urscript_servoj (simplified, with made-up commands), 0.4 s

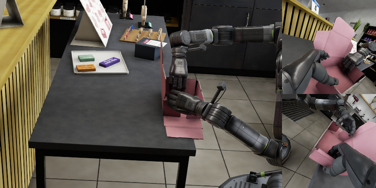R joints 88 -1 -77 66 100 -71 -47, 475 163 827, 0 -1 -100, -33 95 0, 36, tips 15 21 125, 21 73 126, 4 73 126, -12 73 122, -27 74 109. L joints -1 28 42 117 96 -69 15, 416 346 885, 30 -87 -38, -95 -22 -24, 84, tips 18 1 125, 21 -97 125, 4 -97 125, -10 -100 121, -28 -97 106. Torso joints 180. Base. Camera 121 1846 1614, 27 -86 -43, -94 -33 7
right: servoj([1.5342, -0.0229, -1.3385, 1.1516, 1.7470, -1.2431, -0.8174])
right: rq_move(158)
right: set_thumb([0.015, 0.021, 0.125])
right: set_index([0.021, 0.073, 0.126])
right: set_middle([0.004, 0.073, 0.126])
right: set_ring([-0.012, 0.073, 0.122])
right: set_little([-0.027, 0.074, 0.109])
left: servoj([-0.0090, 0.4878, 0.7323, 2.0348, 1.6826, -1.2068, 0.2698])
left: rq_move(33)
left: set_thumb([0.018, 0.001, 0.125])
left: set_index([0.021, -0.097, 0.125])
left: set_middle([0.004, -0.097, 0.125])
left: set_ring([-0.010, -0.100, 0.121])
left: set_little([-0.028, -0.097, 0.106])
set_torso([0.180])
set_base([0.000, 0.000, 0.0000])

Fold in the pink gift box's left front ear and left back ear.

right: servoj([1.5329, -0.0148, -1.3382, 1.1660, 1.7454, -1.2431, -0.8104])
right: rq_move(163)
right: set_thumb([0.015, 0.021, 0.124])
right: set_index([0.021, 0.072, 0.125])
right: set_middle([0.004, 0.071, 0.125])
right: set_ring([-0.013, 0.073, 0.122])
left: servoj([-0.0112, 0.4849, 0.7289, 2.0314, 1.6793, -1.2079, 0.2698])
left: rq_move(30)
left: set_thumb([0.015, 0.002, 0.125])
left: set_ring([-0.012, -0.099, 0.122])
left: set_little([-0.028, -0.098, 0.106])
set_base([0.000, 0.000, 0.0004])
